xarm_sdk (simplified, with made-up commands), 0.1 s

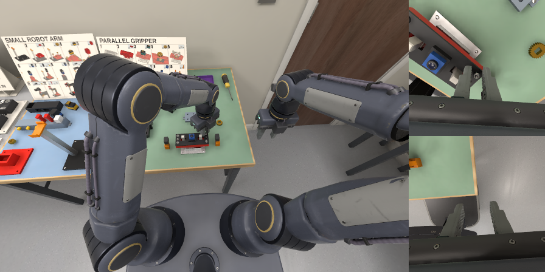R 338 -249 172, 0 0 -100, 0 -100 0, 40. L 430 -36 78, 0 0 -100, 60 -80 0, 16. Base. Head -4 58. Camera 41 -6 670, 53 -4 -85, -7 -100 0
right.set_servo_cartesian([337.5, -249.2, 171.8, -179.8, 0.0, 0.3])
right.set_gripper_position(309)
left.set_servo_cartesian([429.8, -36.1, 78.4, -179.8, 0.1, 37.1])
left.set_gripper_position(124)
base.move(0.0, 0.0, 0.0)
head.move(-4.1, 58.1)

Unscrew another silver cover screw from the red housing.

right.set_servo_cartesian([337.4, -249.3, 171.8, -179.9, 0.0, 0.3])
left.set_servo_cartesian([431.5, -38.9, 78.7, -179.7, 0.1, 7.6])
